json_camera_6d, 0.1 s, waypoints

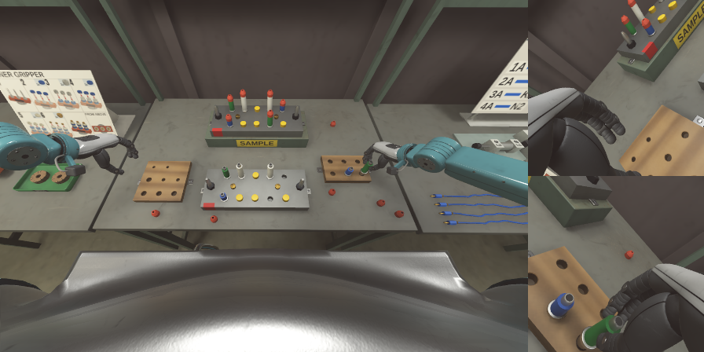R 396 -42 656, 0 50 87, -17 -85 49, 14, tips 15 33 124, 24 63 125, 6 62 125. L -421 -41 536, 0 50 87, -23 84 -49, 45, tips 15 -16 124, 24 -77 125, 7 -77 125. Base. Head 0 60. Camera 636, 0 -50 -87
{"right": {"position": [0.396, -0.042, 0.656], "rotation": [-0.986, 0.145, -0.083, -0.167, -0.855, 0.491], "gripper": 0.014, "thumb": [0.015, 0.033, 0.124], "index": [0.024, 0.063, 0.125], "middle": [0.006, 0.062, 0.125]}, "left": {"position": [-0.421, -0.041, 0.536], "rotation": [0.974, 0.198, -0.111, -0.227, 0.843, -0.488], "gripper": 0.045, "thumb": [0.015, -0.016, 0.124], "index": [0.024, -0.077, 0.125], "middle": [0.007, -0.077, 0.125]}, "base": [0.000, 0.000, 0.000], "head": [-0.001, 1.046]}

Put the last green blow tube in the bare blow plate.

{"right": {"position": [0.391, -0.052, 0.638], "rotation": [-0.985, 0.152, -0.088, -0.175, -0.853, 0.491], "gripper": 0.001, "thumb": [0.016, 0.044, 0.121], "index": [0.023, 0.057, 0.124], "middle": [0.006, 0.056, 0.123]}, "left": {"position": [-0.421, -0.041, 0.536], "rotation": [0.974, 0.198, -0.111, -0.227, 0.843, -0.487], "gripper": 0.045, "thumb": [0.016, -0.016, 0.125], "index": [0.024, -0.077, 0.125], "middle": [0.006, -0.077, 0.125]}, "base": [0.000, 0.000, 0.000], "head": [0.005, 1.045]}
